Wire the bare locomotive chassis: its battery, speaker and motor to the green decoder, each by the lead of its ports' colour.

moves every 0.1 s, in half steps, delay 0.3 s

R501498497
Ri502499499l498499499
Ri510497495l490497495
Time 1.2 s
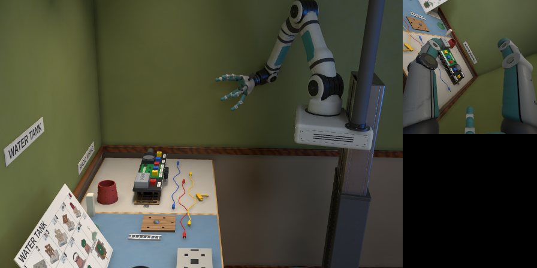C519 R534622761412531463463504593158t500410647i585472647m553573647r447573647l415472647e613522726

Ri519494489l481494489
R502498499i518494489l482494489
Ri516495489l484495489
Ri513496490l487496490
hold
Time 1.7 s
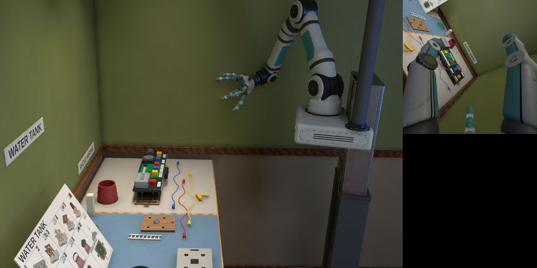C519 R534622761412531463463504593158t500410647i597468641m553573647r447573647l403468641e612522726

hold
R501500497
R497502491504496501500t500504500m498497500r502497500
R492506484510488499500t500507500m496494500r504494500
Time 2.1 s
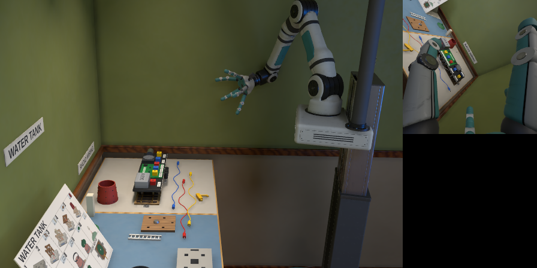C519 R534622761412531463463504593158t500410647i612464630m553573647r447573647l388464630e613522726

R484510470519478500500t500510500m494492500r506492500
R475516456527468499500t500511500m494491500r506491500
R468524441536458501500t500509500m494491500r506491500
R464528434543452503500t500507500m494491500r506491500
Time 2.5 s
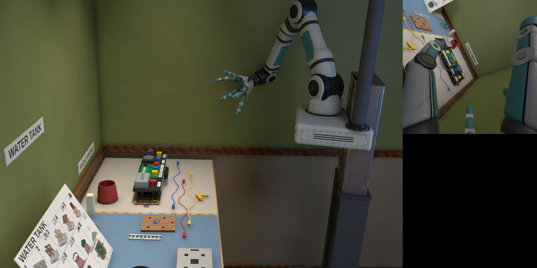C519 R533623759415533460457499590153t500415647i613463629m550568647r450568647l387463629e612522726

R460528431544446505500t500505500m493491500r507491500
R460528431542444507500t500505500m493491500r507491500
R463528432541444510500t500506500m493491500r507491500
R464526434539444510500t500507500m493491500r507491500
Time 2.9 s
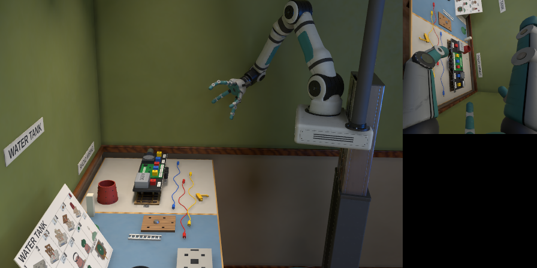C519 R526629746429545446432476569129t500427647i613463629m542558647r458558647l387463629e606523724

R464524434537442511500t500508500m493491500r507491500
R464526434536440513500t500508500m493491500r507491500
R464526434535440516500t500509500m493490500r507490500
R466526435533440517500t500509500m493490497r507490497
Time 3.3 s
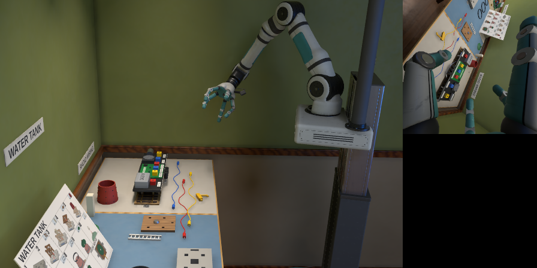C519 R518636731451559436414456525106t500434647i613463629m534547647r466547647l387463629e597524720

R466526435530440515500t500508500m493490493r507490493
R466526435528440516500t500509499m493490489r507490489
R464524436527440518500t500510499m494491488r506491488
R466524435525438519500t500511496m494492492r506492492
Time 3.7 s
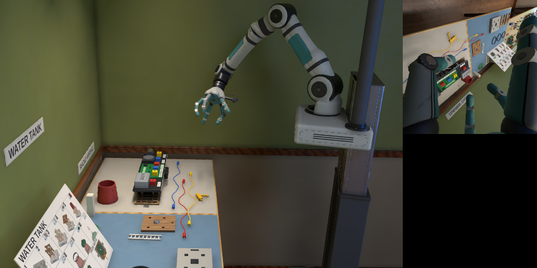C519 R511642717473571435420446474080t500444647i613463629m526536646r474536646l387463629e587526714

R466526435525438519500t500512493m494492496r506492496
R466526435523438520500t500511490m494491499r506491499
R466526435521438520500t500510489m497495499r503495499
R466524435521436520500t500510493m497495500r503495500
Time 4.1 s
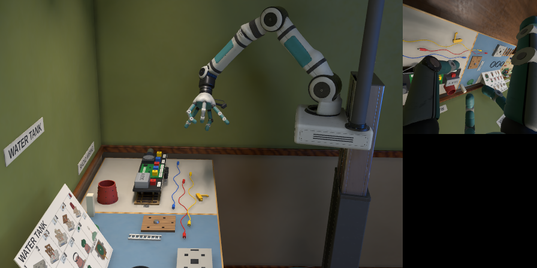C519 R504648704492581442449447432054t500457645i613463629m518525633r482525633l387463629e578529707

R469526437521436518500t500509496m497497500r503497500
R468526435519436519500t500508499
R466526435519436519500t500506500
R466524435517436520500t500505500
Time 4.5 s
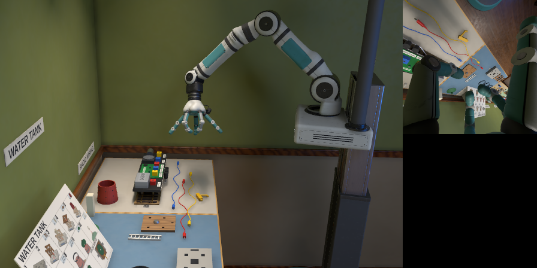C519 R496655690504590456495456410034t500470633i613463629m514518633r486518633l387463629e570533698

R468526435516436518500t500502499i499500501m499498499r501498499l501500501
R468528435516434518500t500506496i496501503m497495496r503495496l504501503
R468528435516434518500t500501500i499500500m500500499r500500499l501500500
R468526435516434518500t500501501i501500499m501501501r499501501l499500499
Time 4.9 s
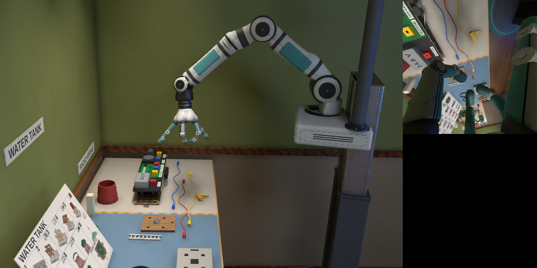C519 R489661677509595472544470415025t500478633i613463629m511516633r489516633l387463629e564537687

R468526435516434516500
R469528437513436515500
R473524444513444513500
R479518454510454511500
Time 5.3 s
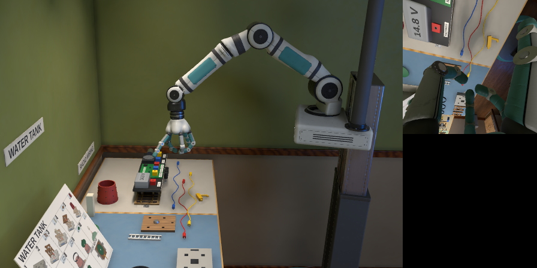C519 R481667663507599488582487444022t500480632i612464629m511515632r489515632l388464629e559543676

R486512469507468508500
R492506482504482505500
R498502492501492504500
hold
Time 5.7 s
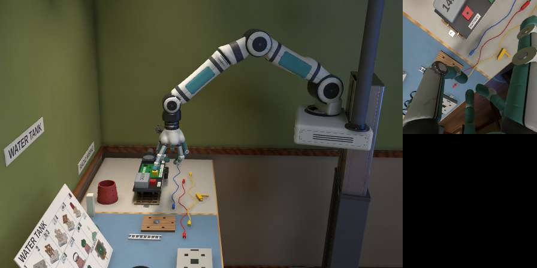C519 R475672651502600499598498480023t500480633i613463629m511516633r489516633l387463629e556549667

hold
R503496501500500500500
hold
hold
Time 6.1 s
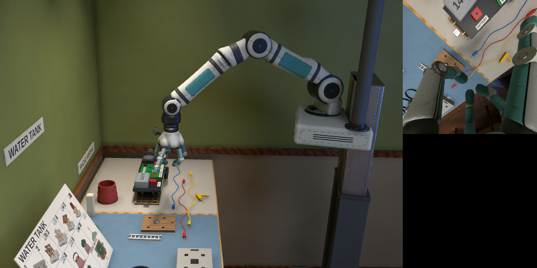C519 R474673650500600500599500485024t500480633i613463629m511516633r489516633l387463629e556550665

R504498499 B500499500
R504498494 B501497500
R503498491 B502494500
R502498487 B502492500
R503498482 B502490500
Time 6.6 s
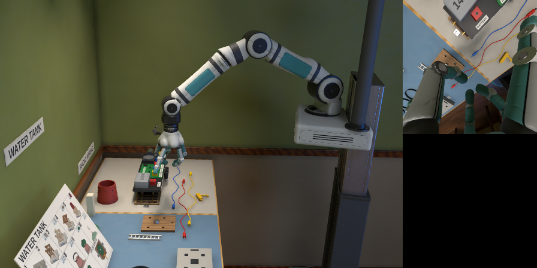C519 R474673649500600500599500485024t500480633i613463629m511516633r489516633l387463629e556550665

R503496478 B503488500
R504496473 B503486500
R501498472 B503486500
R503500472 B504485500
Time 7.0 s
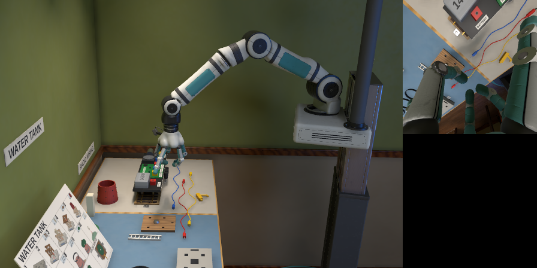C519 R474673649500600500599500485024t500480633i613463629m511516633r489516633l387463629e556551666

R503498470 B504485500
R503498470 B504485500
R503496472 B503486500
R505498475 B503486500
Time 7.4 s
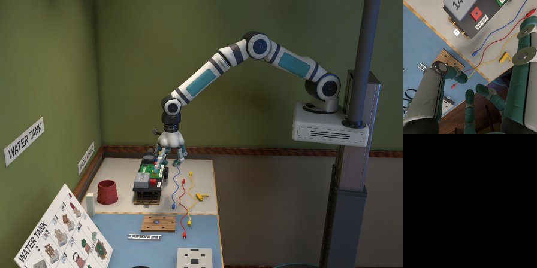C519 R474673650500600500599500485024t500480633i613463629m511516633r489516633l387463629e556552670

R503498478 B503487500
R504496480 B503489500
R503496482 B502491500
R502498487 B502494500
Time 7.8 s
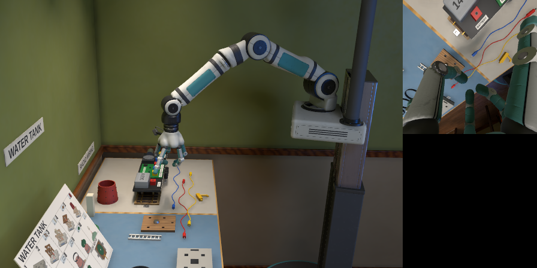C519 R474673650500600500599500485024t500480633i613463629m511516633r489516633l387463629e556553673

R502498493 B501496500
hold
R504498501
hold
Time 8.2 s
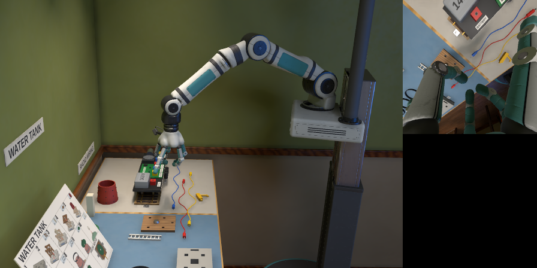C519 R474673650500600500599500485024t500480633i613463629m511516633r489516633l387463629e556554675

R503498501
hold
hold
hold
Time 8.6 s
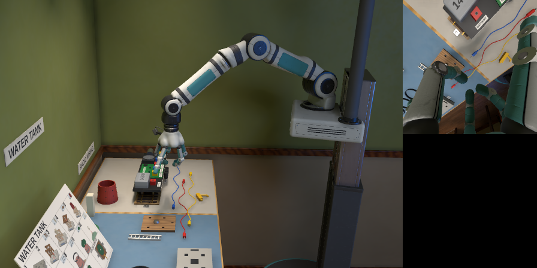C519 R474673650500600500599500485024t500480633i613463629m511516633r489516633l387463629e556554675

R503500501
R503508501e497514499
R503520501e499526498
R503532501e499538498
R503542501e497546499
R503548501e495550497
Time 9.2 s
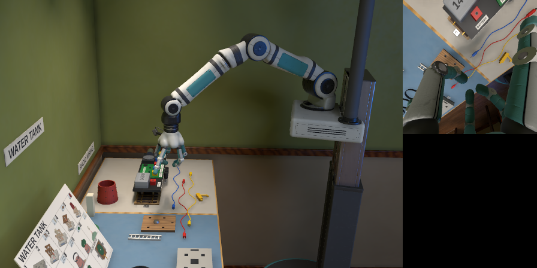C519 R474674650500600500599500485024t500480633i613463629m511516633r489516633l387463629e556555675

R503542501e497546499
R503538501e499544498
R503538501e499544498
R503536501e499544498
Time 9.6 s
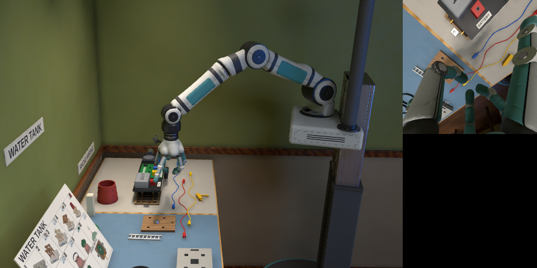C519 R474684650500600500599500485024t500480633i613463629m511516633r489516633l387463629e555564675

R503536501e500544500
R503540501e499546498
R503538503e497544499
R503536501e500542500
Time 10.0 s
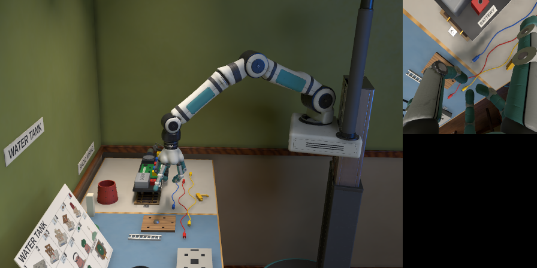C519 R474692650500600500599500485024t500480633i613463629m511516633r489516633l387463629e555573675

R503538501e499546498
R503540501e499548498
R503540501e497548499
R503534501e500544500
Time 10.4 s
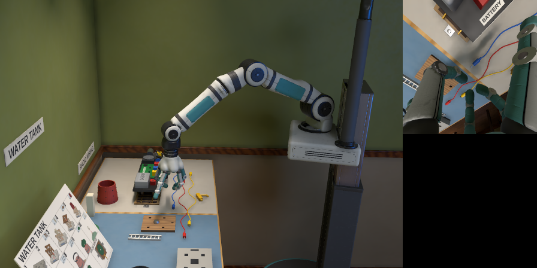C519 R474701650500600500599500485024t500480633i613463629m511516633r489516633l387463629e555581675

R503524501e502536499
R503512501
R503502501
hold
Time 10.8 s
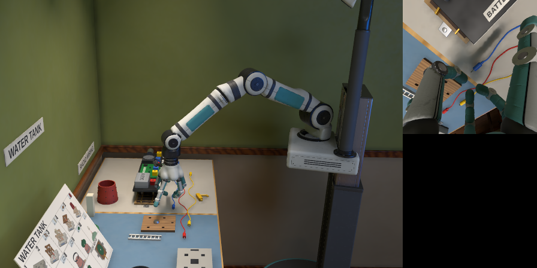C519 R474710650500600500599500485024t500480633i613463629m511516633r489516633l387463629e555590675

hold
hold
R506498513502500499500
R511498526506500498500
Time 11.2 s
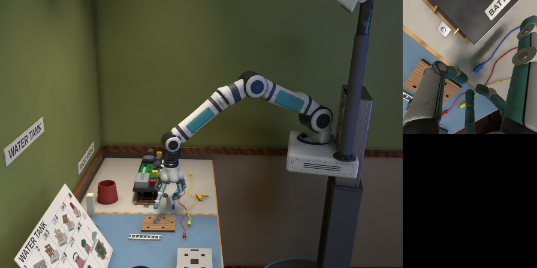C519 R474711650500600500599500485024t500480633i613463629m511516633r489516633l387463629e556592675

R518498549509500495500
R526498572515500493500
R533498594518502492500
R536500604522502489500
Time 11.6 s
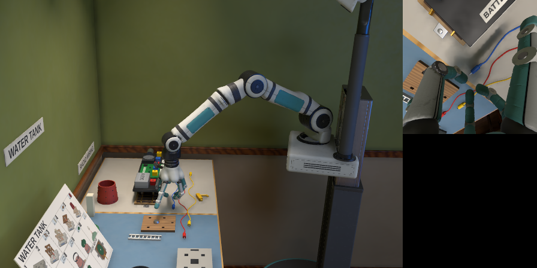C519 R475712652501600502599500485024t500480633i613463629m511516633r489516633l387463629e556592676

R534506598522502489500
R528512579518502492500
R518524547
R510534518503500497500
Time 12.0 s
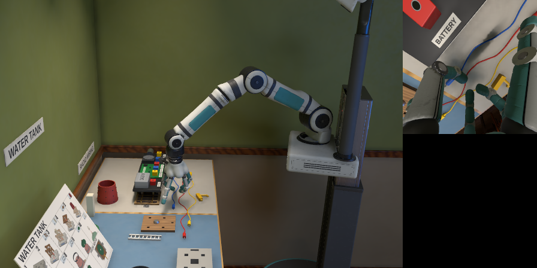C519 R481712671507599514599495484024t500480633i613463629m512516633r489516633l387463629e556588681

R516528505
R528516501
R532504500
R528500501
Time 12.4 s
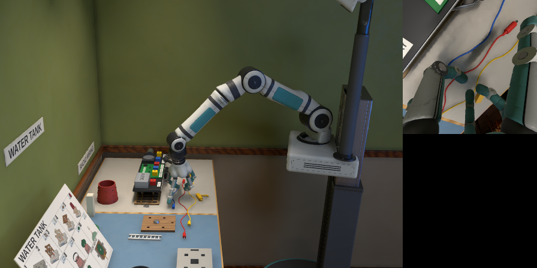C519 R485716682511597522598493483024t500480633i613463629m512516633r489516633l387463629e555590684

R518498503
hold
hold
hold
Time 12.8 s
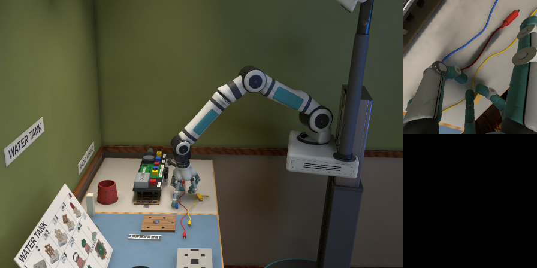C519 R491719682512597522598492483024t500480633i613463629m512516633r489516633l387463629e556588683

hold
hold
R503496501
hold
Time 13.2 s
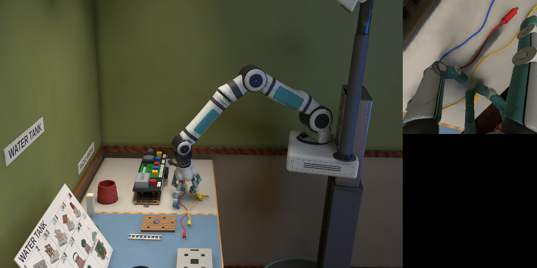C519 R491719682512597522598492483024t500480633i613463629m512516633r489516633l387463629e556588683

hold
hold
R501486502499500503500
R499474496495500504500
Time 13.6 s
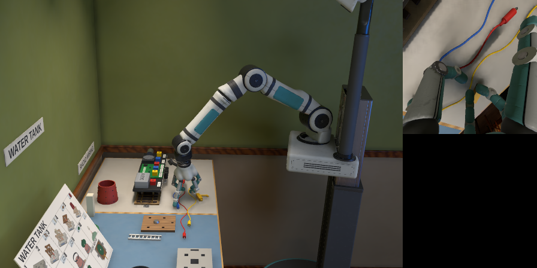C519 R491719682512597522598492483024t500480633i613463629m512516633r489516633l387463629e556588683

R490466476487496506500
R479466450482492508500
R469476418478488509500
R464486398478484509500
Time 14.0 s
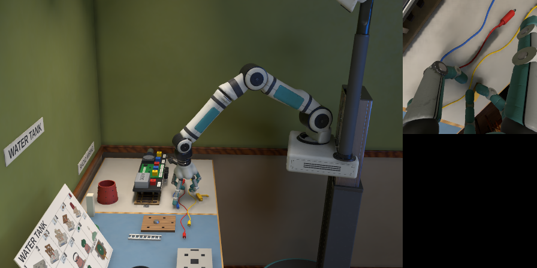C519 R491717681511597520598493483024t500480633i613463629m512516633r489516633l387463629e558586684

R468494401480484509500
R471494417482486508500
R481494443485490505500
R489496466490494503500
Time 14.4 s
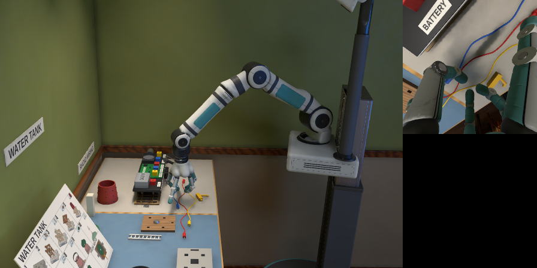C519 R484712665503600507600497492024t500480633i613463629m512516633r488516633l387463629e559584681

R496496487495498504500
R501498497
hold
hold
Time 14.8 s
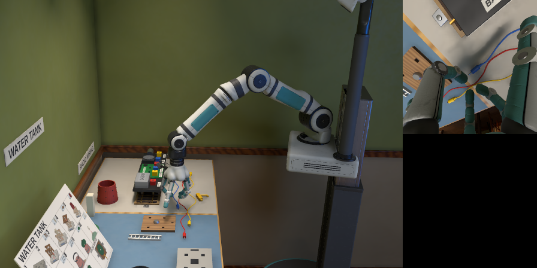C519 R479711651499600497600501500024t500480633i613463629m512516633r488516633l387463629e558587677

R504506507
R507518515
R511534526500504500500
R514546529
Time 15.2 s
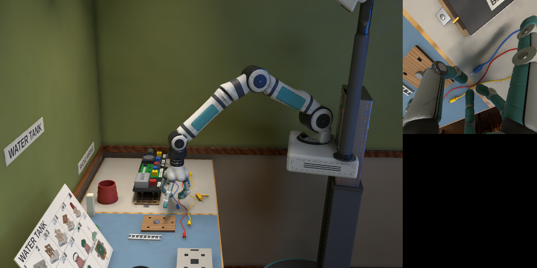C519 R479711651498600496600502500024t500480633i613463629m512516633r488516633l387463629e558587677

R512548523500504500500
R508542512
R504532505
R503522501
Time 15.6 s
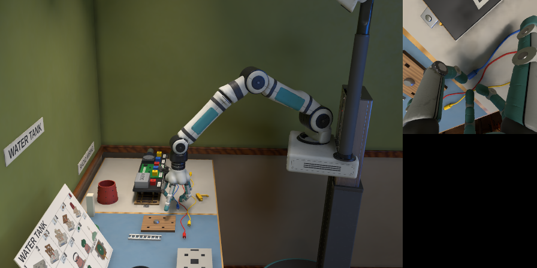C519 R481718655498600496600501498024t500480633i613463629m512516633r488516633l387463629e557589678

R501512502
hold
hold
R502502499m501501501
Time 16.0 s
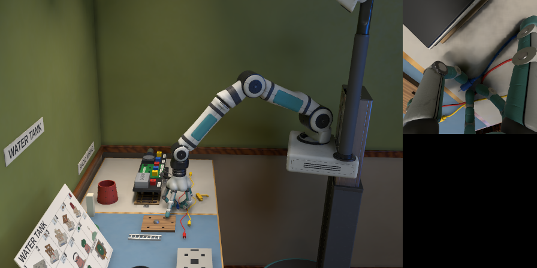C519 R481726656499600496600501497023t500480633i613463629m512516633r488516633l387463629e554593678

Rt500502500r501498500
R500502500t500505500r503496500
R498502501t500505500
R498504501t500505500r503496500
R498504501t500505500m501501502r503496500
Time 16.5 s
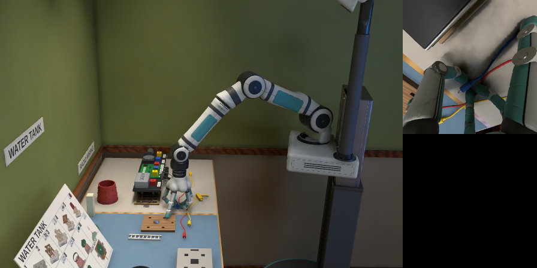C519 R481726657499600496600501497023t500481633i613463629m511516631r489515633l387463629e554594678

Rt500502499i499500501m500499501r501498499l501500501
Rt500505496i495501504m498496499r503495496l505501504
Rt500508494i494502505m496492497r505492493l506502505
R500502500t500508493i494502505m495492496r506492493l506502505
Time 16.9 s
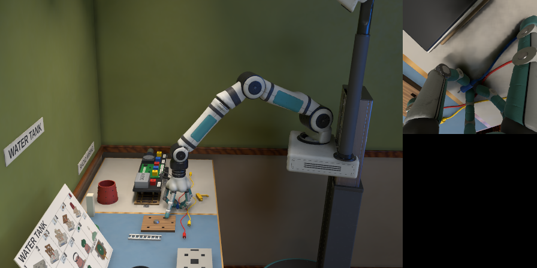C519 R481726656499600496600501497017t500486633i613463629m512518631r492512634l387463629e554594678

R503490501t500507495i494502505l506502505
R504476501m498497499
R506456494i494502505r505492494l506501505
R510442486i494502505l506502505
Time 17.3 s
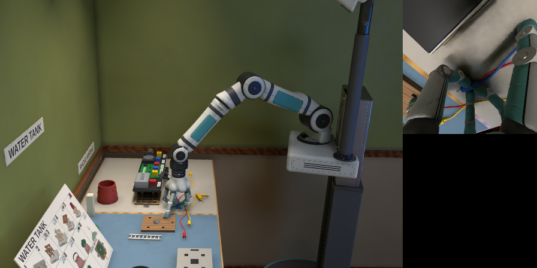C519 R481726656498600496600502497010t500489631i611465631m509512629r493512633l388464630e554594678

R510446486i494502504l506502504
R510464491i494502504l506502504
R507482496i493502504l506502504
Ri493502504l507502504
